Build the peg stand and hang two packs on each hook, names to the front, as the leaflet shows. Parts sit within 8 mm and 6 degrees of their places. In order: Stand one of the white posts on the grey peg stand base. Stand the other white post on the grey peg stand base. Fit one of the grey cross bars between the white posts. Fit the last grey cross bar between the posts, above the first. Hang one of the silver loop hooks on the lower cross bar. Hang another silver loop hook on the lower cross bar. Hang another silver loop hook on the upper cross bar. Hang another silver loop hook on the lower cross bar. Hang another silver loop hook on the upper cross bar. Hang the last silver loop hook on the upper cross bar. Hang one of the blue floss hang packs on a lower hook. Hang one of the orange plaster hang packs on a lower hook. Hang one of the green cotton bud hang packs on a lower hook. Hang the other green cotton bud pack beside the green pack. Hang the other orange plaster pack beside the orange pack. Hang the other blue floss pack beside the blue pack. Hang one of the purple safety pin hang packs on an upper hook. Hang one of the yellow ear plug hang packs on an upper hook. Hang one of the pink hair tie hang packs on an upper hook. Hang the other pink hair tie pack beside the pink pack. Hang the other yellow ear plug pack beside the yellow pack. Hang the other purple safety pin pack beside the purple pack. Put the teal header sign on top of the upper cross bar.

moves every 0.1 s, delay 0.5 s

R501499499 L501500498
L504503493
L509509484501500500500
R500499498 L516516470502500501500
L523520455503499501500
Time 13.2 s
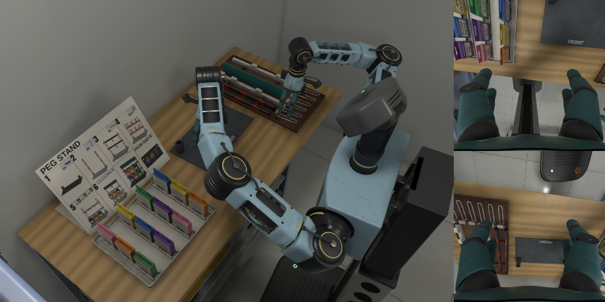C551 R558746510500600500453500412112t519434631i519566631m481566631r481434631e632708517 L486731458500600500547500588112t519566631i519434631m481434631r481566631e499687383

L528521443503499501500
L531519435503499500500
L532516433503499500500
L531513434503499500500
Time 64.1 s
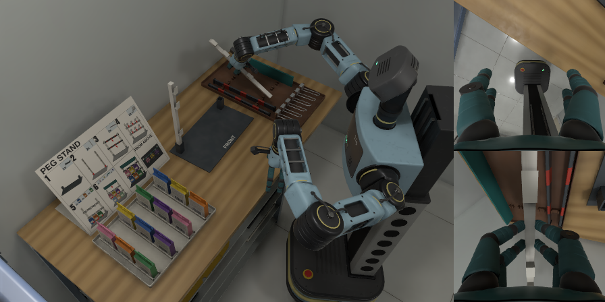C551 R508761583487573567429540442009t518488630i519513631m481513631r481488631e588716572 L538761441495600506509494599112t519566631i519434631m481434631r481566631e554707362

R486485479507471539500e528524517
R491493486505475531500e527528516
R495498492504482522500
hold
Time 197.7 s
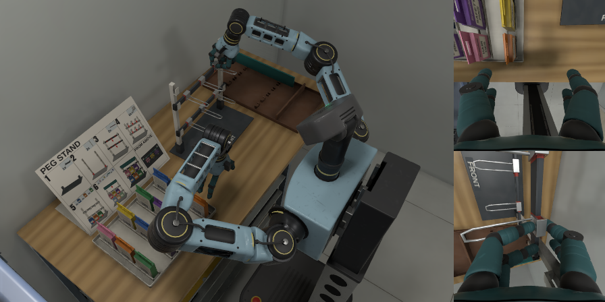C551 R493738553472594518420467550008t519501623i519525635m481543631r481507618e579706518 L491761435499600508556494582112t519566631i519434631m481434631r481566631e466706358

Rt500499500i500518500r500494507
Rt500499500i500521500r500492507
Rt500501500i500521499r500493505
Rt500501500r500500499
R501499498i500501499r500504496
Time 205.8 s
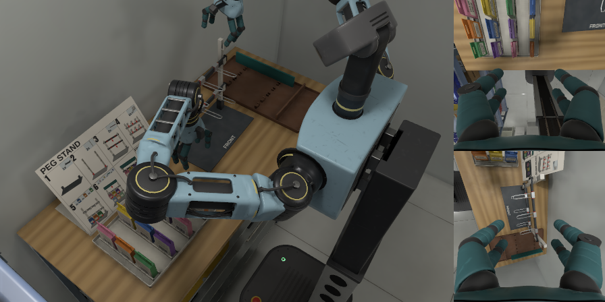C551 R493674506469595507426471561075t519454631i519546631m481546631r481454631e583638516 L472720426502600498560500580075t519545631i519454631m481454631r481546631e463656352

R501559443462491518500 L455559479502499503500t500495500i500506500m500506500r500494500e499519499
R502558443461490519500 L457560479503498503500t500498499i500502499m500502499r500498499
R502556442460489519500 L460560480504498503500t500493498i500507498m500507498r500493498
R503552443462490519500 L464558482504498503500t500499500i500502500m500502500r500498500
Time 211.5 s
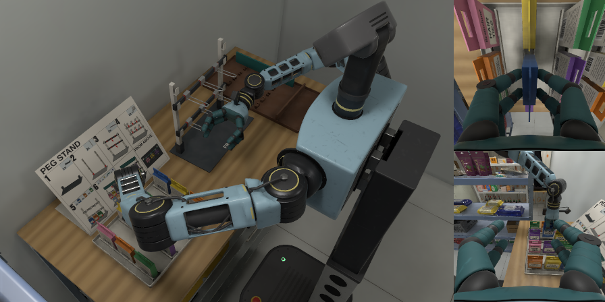C551 R492725448447521418416500554075t519454631i519546631m481546631r481454631e592699521 L431771407499600501559500581017t519517631i519484631m481484631r481517631e462678347

L560445528500499501500
L563449530e498477519
L565452531499498499500e497477527
L566456532499498498500e498475535
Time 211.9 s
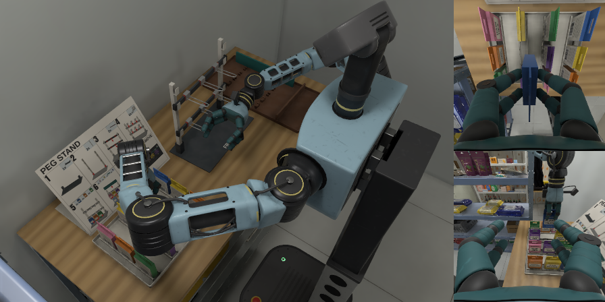C551 R492725448447521418416500554075t519454631i519546631m481546631r481454631e591699521 L440747412498600501559501581017t519517631i519484631m481484631r481517631e463669342

L566459534499497497500
L561465532500497497500
L550472528500497497500
L535481519
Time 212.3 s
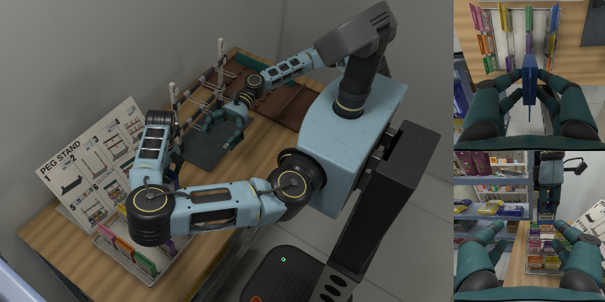C551 R492725448447521418416500554075t519454631i519546631m481546631r481454631e591699521 L457732421496600501559502581017t519517631i519484631m481484631r481517631e463664344

L520489510500499498500
hold
hold
hold
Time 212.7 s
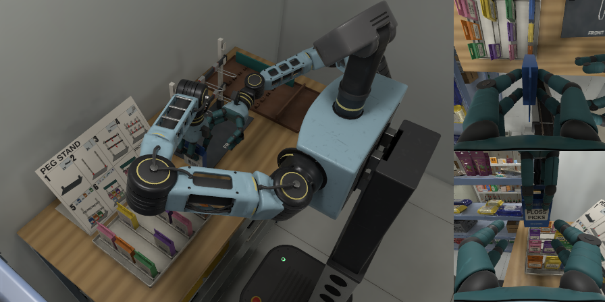C551 R492725448447521418416500554075t519454631i519546631m481546631r481454631e591699521 L478719432497600500556501583017t519517631i519484631m481484631r481517631e463656356

hold
R501500499 L501500500
hold
R498500494t500498500i500502500m500502500r500498500
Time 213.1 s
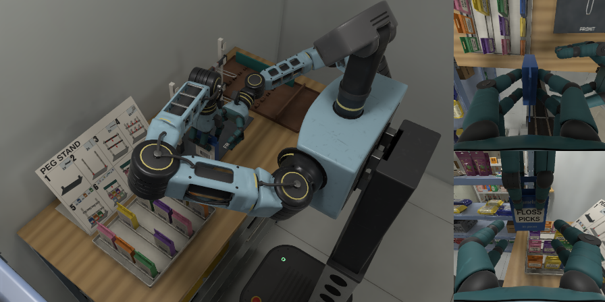C551 R492725448447521418416500554075t519454631i519546631m481546631r481454631e591699521 L484715436499600500555501583017t519517631i519484631m481484631r481517631e463653362

R493500486500501501500e491508495
R488499478i500502500m500502500e484511493
R486499475500502501500e480510492
R486499475e478506493
R487499477e478503494
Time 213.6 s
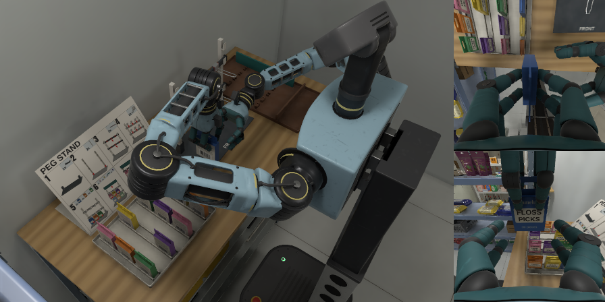C551 R492725448447521418416500554076t519454631i519546631m481546631r481454631e591699521 L484715436500600500555500584017t519517631i519484631m481484631r481517631e463653362

R490499482e482501495
R494500489
hold
hold
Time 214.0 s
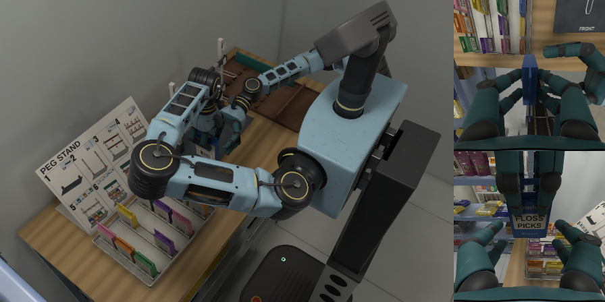C551 R489725443446520418417499555079t519452631i519547631m481547631r481452631e587701519 L484715436500600500555500584017t519517631i519484631m481484631r481517631e463653363

hold
Rt500506500i500495500m500496500r500504500
hold
Rt500506500i500495500m500496500r500504500
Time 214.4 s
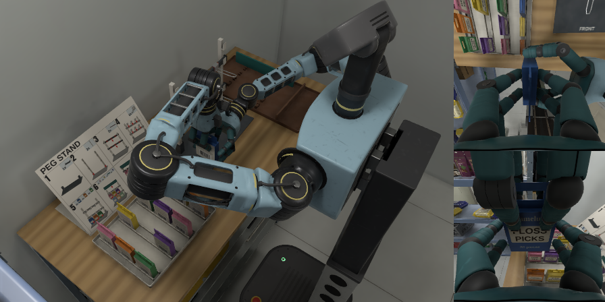C551 R485725436445520419417499556079t519452631i519548631m481548631r481452631e581702518 L484715436500600500555500584017t519517631i519484631m481484631r481517631e463653363

Rt500506500i500495500m500495500r500504500
Rt500506500i500495500r500505500
Rt499500500i500499500m500495500
Rm500501500r500505500
Rt500502500i500498500m500498500r500502500
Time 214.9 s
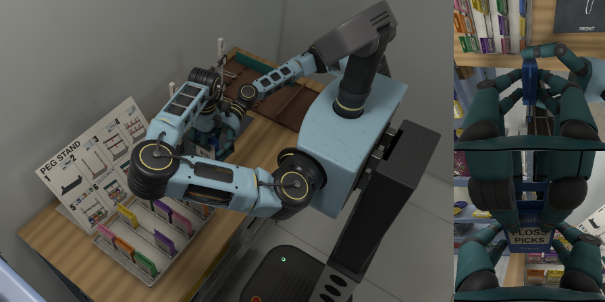C551 R485725436445520419417499556071t519457631i519544631m481545631r481455631e581702518 L484715436500600500555500584017t519517631i519484631m481484631r481517631e463653363

Rt500507500i500492500m500493500r500507500
Rt500509500i500488500m500488500r500510500
Rr500510499
hold
Rm500490499
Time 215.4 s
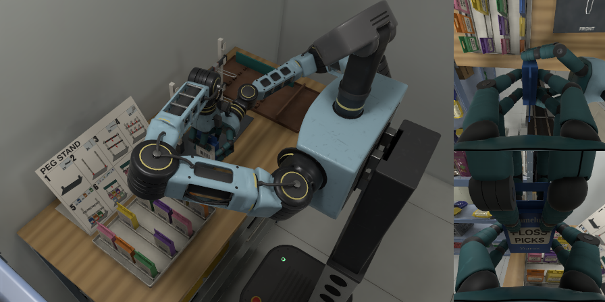C551 R485725436445520419417499556068t518458631i519543631m481543631r481459631e581702518 L484715436500600500555500584017t519517631i519484631m481484631r481517631e463653363

Ri500489499
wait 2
Lt500497499i500505498m500505498r500495498
Lt500499500i500499500m500501500r500501500
Lt500502500i500498500m500498500r500502500
Lt500504500i500496500m500496500r500504500
Lt500507500i500493500m500493500r500507500
Lt500506500
Lt500503500i500496500r500504500
Lt500501500
hold
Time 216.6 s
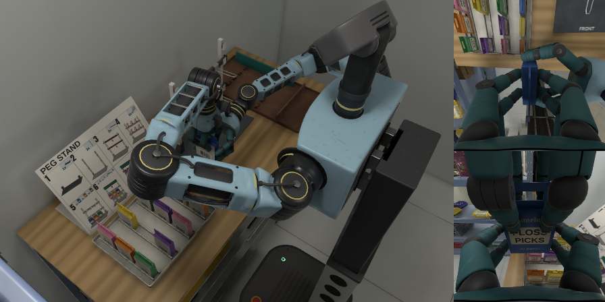C551 R485725436445520419417499556064t518460631i519541631m481541631r481460631e581702518 L484715436500600500555500583021t519519631i519482631m481482631r481519631e463653363

hold
L501492499
L501479499
L498461498
